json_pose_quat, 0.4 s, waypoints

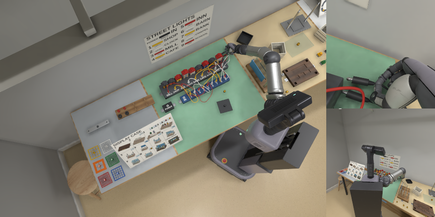R 535 -497 16, 32 33 -89, 71 -70 0, 0, tips 14 32 90, 17 39 91, 6 38 53, -8 36 47. Base. Camera 295 443 1687, 22 -17 -96, -82 -56 -9
{"arm": {"position": [0.535, -0.497, 0.016], "rotation": [0.091, -0.896, -0.375, -0.219], "gripper": 0.000, "thumb": [0.014, 0.032, 0.090], "index": [0.017, 0.039, 0.091], "middle": [0.006, 0.038, 0.053], "ring": [-0.008, 0.036, 0.047]}, "base": [0.000, 0.000, 0.000]}

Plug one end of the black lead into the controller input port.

{"arm": {"position": [0.563, -0.509, 0.009], "rotation": [0.111, -0.868, -0.429, -0.225], "thumb": [0.016, 0.042, 0.085], "index": [0.019, 0.030, 0.084]}}
